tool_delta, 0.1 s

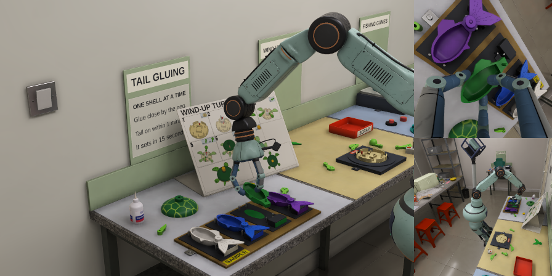R 123 739 1568, 16 95 -28, -50 -17 -85, 41, tips 0 -33 147, 14 9 142, -30 18 146. Base. Camera 823, -1 34 94, 100 3 0

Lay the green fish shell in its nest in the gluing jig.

R498509511500512491485t500512497i500500500m510485495 B500500500
